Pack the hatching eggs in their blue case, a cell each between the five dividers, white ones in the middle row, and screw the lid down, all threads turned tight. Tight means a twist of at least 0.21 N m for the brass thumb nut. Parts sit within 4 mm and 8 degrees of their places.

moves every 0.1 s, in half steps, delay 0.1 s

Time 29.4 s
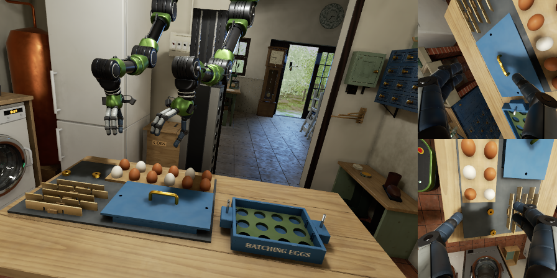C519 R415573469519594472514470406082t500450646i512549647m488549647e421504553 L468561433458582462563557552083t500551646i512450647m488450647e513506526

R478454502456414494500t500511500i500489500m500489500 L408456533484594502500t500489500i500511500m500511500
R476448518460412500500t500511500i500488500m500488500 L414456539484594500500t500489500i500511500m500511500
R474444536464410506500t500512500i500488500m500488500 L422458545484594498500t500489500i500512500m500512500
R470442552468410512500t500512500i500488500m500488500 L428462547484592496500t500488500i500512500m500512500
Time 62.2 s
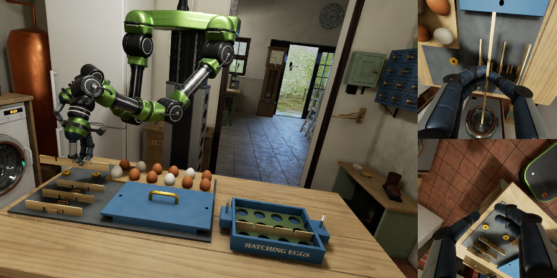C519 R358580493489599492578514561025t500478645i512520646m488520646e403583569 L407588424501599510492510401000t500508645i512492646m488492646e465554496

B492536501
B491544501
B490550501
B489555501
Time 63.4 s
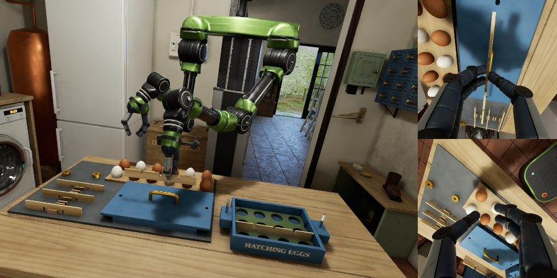C519 R438579483489599492577514562025t500478645i512520646m488520646e482583560 L487588415500599510493510401000t500508645i512492646m488492646e545554488

B487563501
B488560501
B489555501
L500498502 B490549501
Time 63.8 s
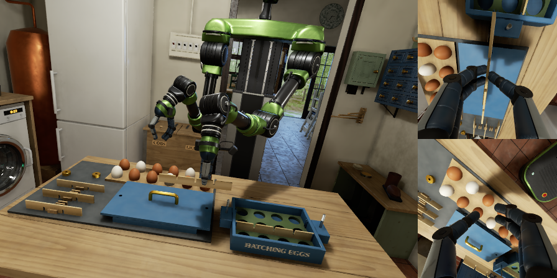C519 R465579480489599492577514562025t500478645i512520646m488520646e509583557 L514588412500599510493510401000t500508645i512492646m488492646e572554485

B491542501
B493535500
B494527500
B496519500
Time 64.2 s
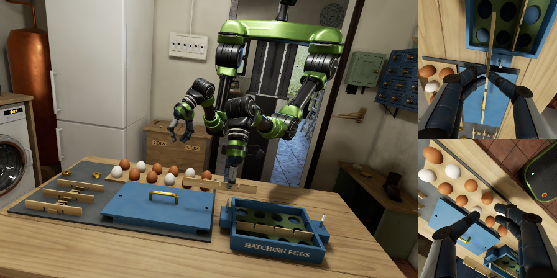C519 R481579479489599492577514562025t500478645i512520646m488520646e525583556 L530588411500599510493510401000t500508645i512492646m488492646e588554484

B498511501
hold
hold
hold
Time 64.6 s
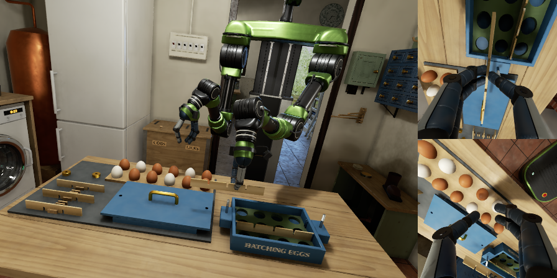C519 R484580478489599492577514562025t500478645i512520646m488520646e528583555 L533588410500599510493510401000t500508645i512492646m488492646e591554483

hold
hold
hold
hold
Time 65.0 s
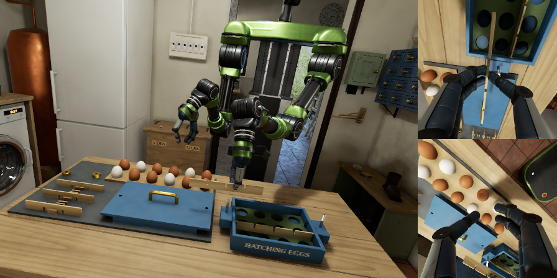C519 R483579478489599491577514562025t500478645i512520646m488520646e527583555 L533588411500599510493510401000t500508645i512492646m488492646e591554483

hold
hold
L522500500
L546502498500502498500
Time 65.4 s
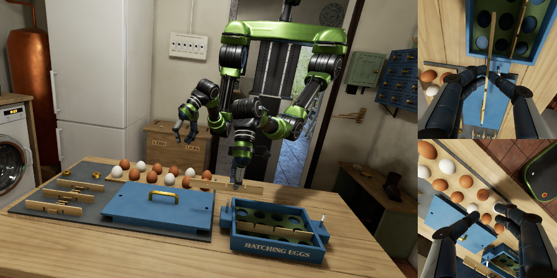C519 R483580478489599491577514562025t500478645i512520646m488520646e527583555 L533588410500599510493510401000t500508645i512492646m488492646e591554483

L580508496
L606510496500502496500
L626512494500502496500
L638514492500504494500
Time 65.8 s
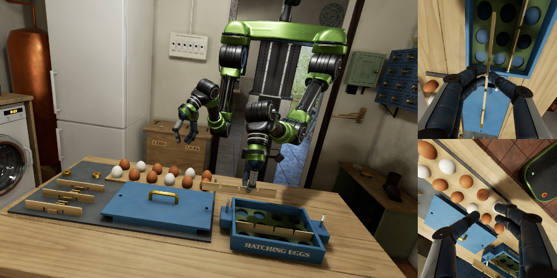C519 R483580478489599491577514562025t500478645i512520646m488520646e527583555 L548590409502599510492510401000t500508645i512492646m488492646e599561485

L636520492500504494500
L624524494500504494500
L598530496
L570536498
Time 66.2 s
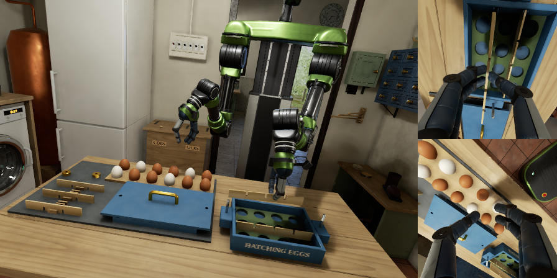C519 R483579478489599491577514562025t500478645i512520646m488520646e527583555 L569594408505599510491510401000t500508645i512492646m488492646e610568489

L540540500t500487494m500513494
L520540500500500498500
L508526500
hold
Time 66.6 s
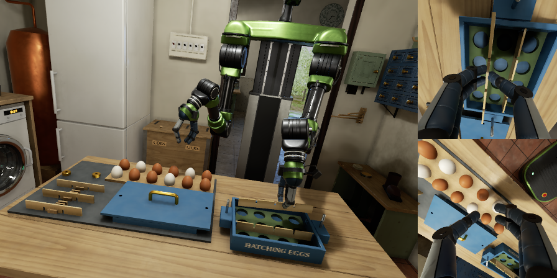C519 R483579478489599491577514562025t500478645i512520646m488520646e527583555 L574600408506599510491511401000t500508645i512493646m488493646e613570491

L502504502
hold
hold
L500498502
hold
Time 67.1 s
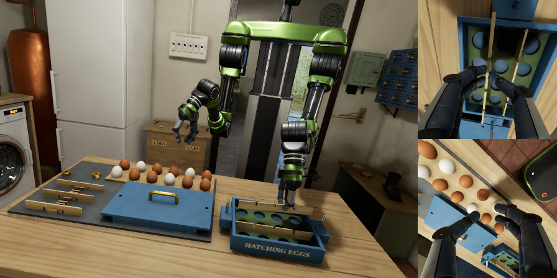C519 R483579478489599491577514562025t500478645i512520646m488520646e527583555 L574601408506599510491511401000t500508645i512493646m488493646e613570491

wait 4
L500498500
hold
hold
hold
L498502502
L494506502
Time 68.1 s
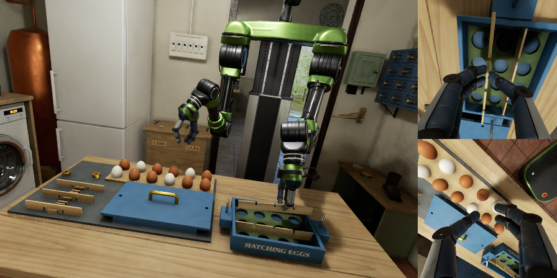C519 R483579478489599491577514562025t500478645i512520646m488520646e527583555 L574601407506599510491511401000t500508645i512493646m488493646e613570491

L494506502
L496506502
L500504502
L500504502
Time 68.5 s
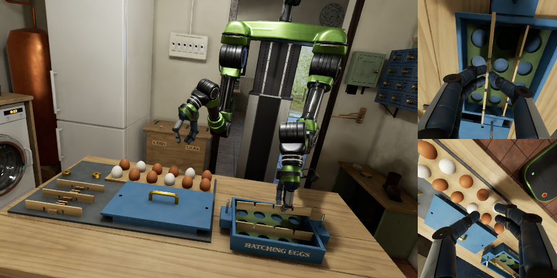C519 R483580478489599491577514562025t500478645i512520646m488520646e527583555 L573602408506599510491511401000t500508645i512493646m488493646e613570491

L502506502
L500508502
L498510504
L496512504
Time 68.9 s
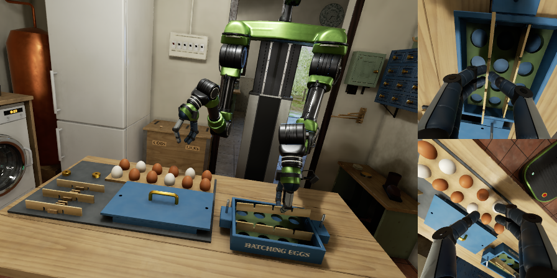C519 R483579478489599491577514562025t500478645i512520646m488520646e527583555 L573603408506599510491511401000t500508645i512493646m488493646e613570491

L496512504
L498510502
L500508502
L500506502
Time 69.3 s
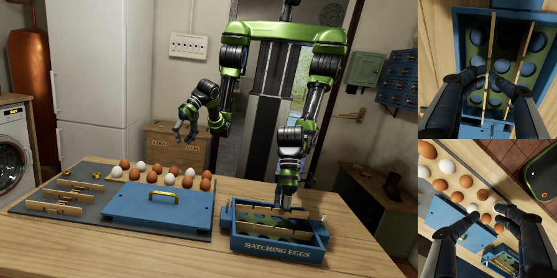C519 R483579478489599491577514562025t500478645i512520646m488520646e527583555 L572605408506599510491511401000t500508645i512493646m488493646e613570492

L500506502
L500508502
L500510502
L500512502
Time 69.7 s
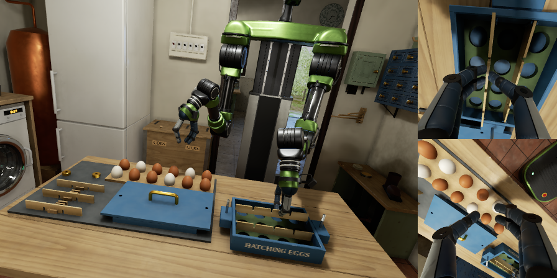C519 R483579478489599491577514562025t500478645i512520646m488520646e527583555 L572607408506599510491511401000t500508645i512492646m488493646e613570492

hold
hold
L498502502
hold
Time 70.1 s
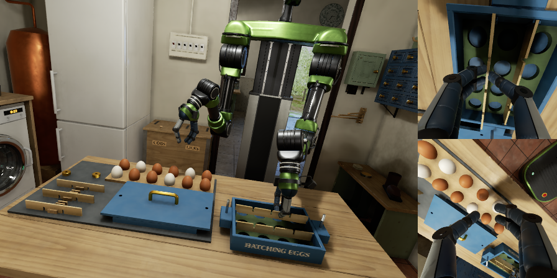C519 R484579478489599491577514562025t500478645i512520646m488520646e527583555 L573608408506599510491511401000t500508645i512492646m488493646e613571492

L498500502
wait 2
L500506502500500504500
L500514500500500506500
L502522500502500508500
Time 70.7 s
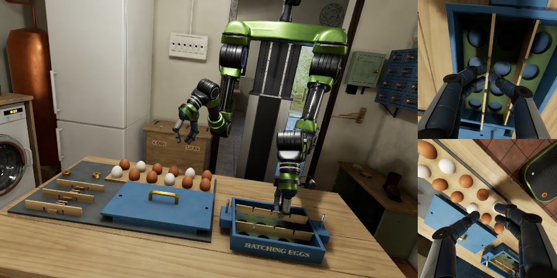C519 R483579478489599491577514562025t500478645i512520646m488520646e527583555 L572609408505599510490511401000t500508645i512492646m488493646e614571493

L502522500502500508500
L502516500
L502508500500500504500
hold
